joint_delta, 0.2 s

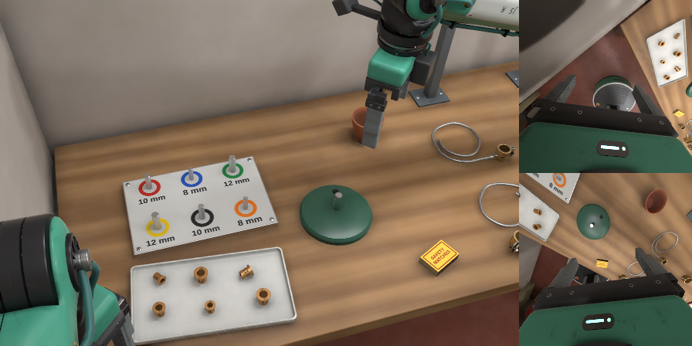R joints 77 53 -60 108 -91 111 -127, 552 -297 220, 0 0 -100, 0 -100 0, 110. L joints 93 39 -77 87 -89 104 -132, 651 236 243, 0 0 -100, 0 -100 0, 110. Torso joints 562. Camera 408 340 783, 32 -59 -74, -87 -49 0

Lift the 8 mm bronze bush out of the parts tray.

R500500500500501500500491 L500500500500500501500500
